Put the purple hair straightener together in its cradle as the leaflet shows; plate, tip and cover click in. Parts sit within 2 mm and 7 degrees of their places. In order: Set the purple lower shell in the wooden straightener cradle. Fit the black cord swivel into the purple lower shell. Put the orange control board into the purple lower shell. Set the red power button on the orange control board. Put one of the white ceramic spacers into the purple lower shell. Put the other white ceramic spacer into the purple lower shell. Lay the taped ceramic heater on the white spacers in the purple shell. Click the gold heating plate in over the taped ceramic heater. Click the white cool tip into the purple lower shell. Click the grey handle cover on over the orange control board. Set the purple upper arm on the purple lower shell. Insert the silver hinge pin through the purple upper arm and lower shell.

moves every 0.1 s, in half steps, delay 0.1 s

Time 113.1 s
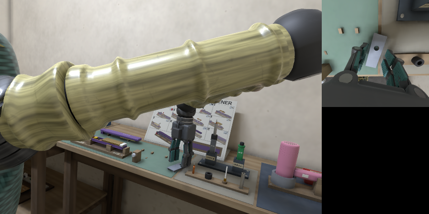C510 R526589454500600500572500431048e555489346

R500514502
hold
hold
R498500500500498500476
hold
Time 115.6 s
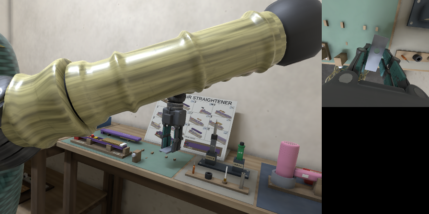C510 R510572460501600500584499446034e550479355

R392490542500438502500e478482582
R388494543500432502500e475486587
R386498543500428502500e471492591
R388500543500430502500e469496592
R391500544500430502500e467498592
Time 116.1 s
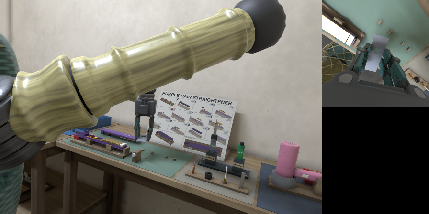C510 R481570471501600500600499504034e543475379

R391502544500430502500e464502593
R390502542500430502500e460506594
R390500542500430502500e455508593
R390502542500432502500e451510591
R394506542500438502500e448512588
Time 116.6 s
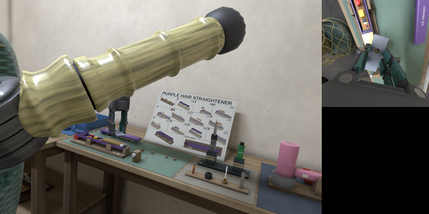C510 R452570482501600500577500564034e531476405

R405512535500448502500e451516579
R422516530502460502500e458518566
R449518520502474502500e473520546
R474516511500484500500e487516527
R493514504e496508511
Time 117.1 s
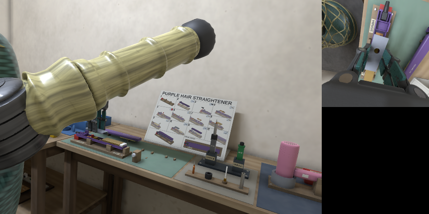C510 R431574490500600500547500588034e521480421

R500508500500498500500
R500502500
hold
hold
hold
R500510500
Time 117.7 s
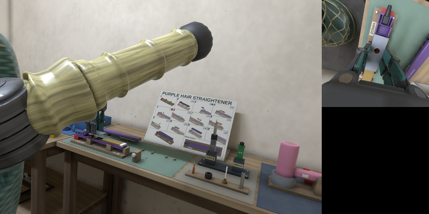C510 R431575491500600500545500589034e521480421

R500518500
R498518500
R498512500
R500510500
R500510500
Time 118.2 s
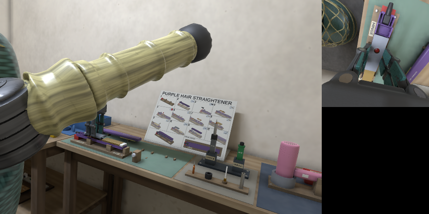C510 R431579491500600500545500589034e520481422

R500508500
R500508500
hold
hold
hold
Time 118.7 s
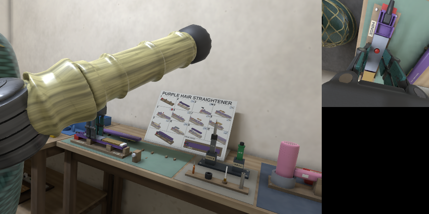C510 R431581491500600500545500589034e520482423

R500510500
R500518500e505516505
R500526500
R500532500498498502500
R500532500
hold
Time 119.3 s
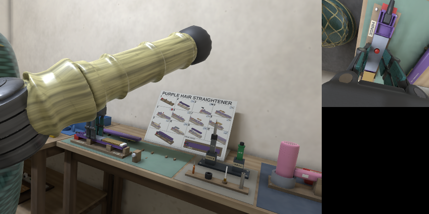C510 R431581491501600501545499589034e521483423

hold
R500524500
R500514500
R500508500
R500500500498500500510
R500500500498500500507
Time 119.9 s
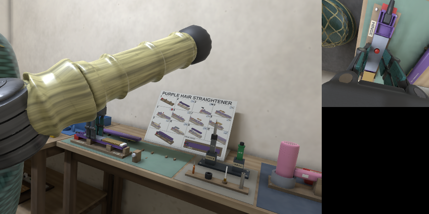C510 R431581491500600501545499589034e520482423

R500500500500498502500
hold
R500498500500500500500
R498500500
R498500500
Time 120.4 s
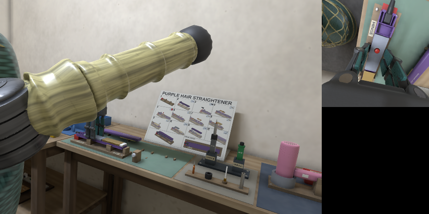C510 R431581491500600500545500590041e520482423

hold
hold
R500486500
R500472502e503494493
R502470512500504500500
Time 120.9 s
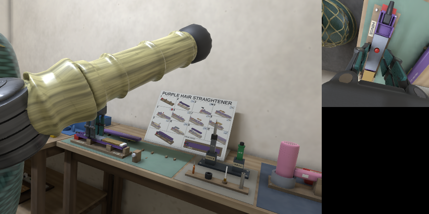C510 R431578491500600501545499589041e521481422

R507478523500512500500
R508486531500524500500
R509490533500536500503e489492506
R511492535500552500500e485490507
R513494536500566500500e481482508
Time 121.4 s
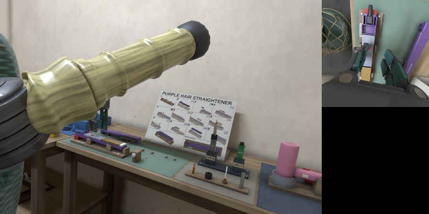C510 R433574499500600500568500574044e518479423

R511496535502580500500e477476507
R509498535502590498500e473474509
R511498535500596498500e469472510
R511496536500598500503e467470509
R511500535500598500500e465470509
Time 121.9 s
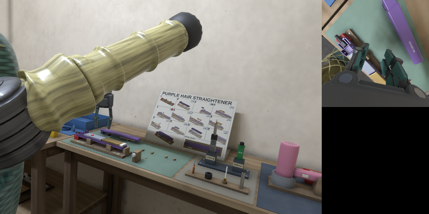C510 R436573508500600500600500499047e511472425

R511498535502598500500e465470509
R511500535502598498500e464470511
R511500535502598498500e460472512
R511502535500598500500e458474513
R511502535500598500500e456474513
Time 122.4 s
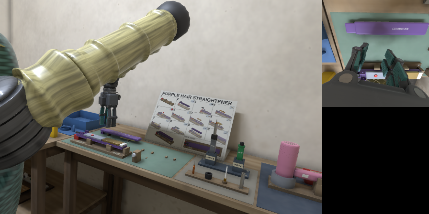C510 R440574519500600500553500415047e500464429

R511502535500598500500e454476515
R509506535502596500500e452478516
R509508535502588498500e455484517
R509510533502576498500
R510516531500562500500
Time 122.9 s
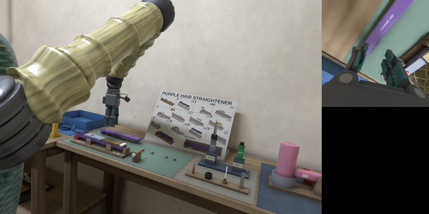C510 R442576527500600500481500402047e488460433

R509520527500548500500
R506520519502532500500e485508515
R504518511502518500500
R503514504500508500500
R500510502
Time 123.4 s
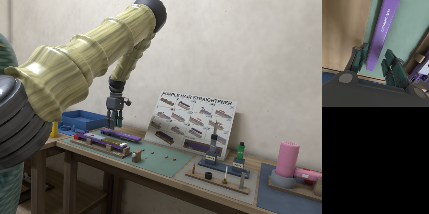C510 R444580532499600500455499411047e484461437

R498504500
hold
hold
hold
R500512500
R500522498502498498500
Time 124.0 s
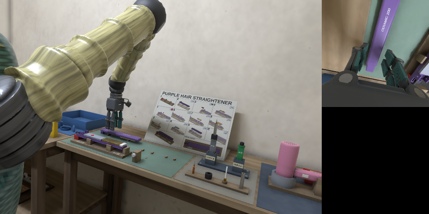C510 R444581532499600500455499411047e484462437

R500528498
R500524498
R500516500
R502508500
R500504500
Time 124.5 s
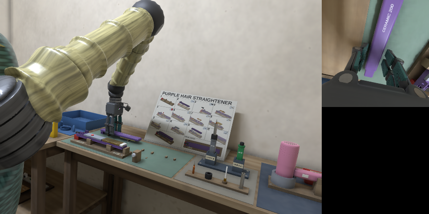C510 R444587532500600500455500410047e483463439

hold
R500500500
R500498500500500500479
hold
hold
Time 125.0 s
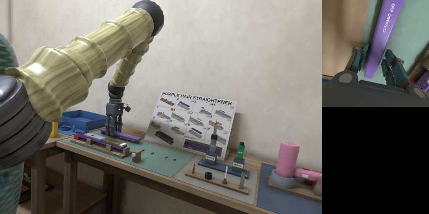C510 R444587531500600500455500410041e482463439

hold
hold
hold
R500482500e509498494
R499462496
R495440483
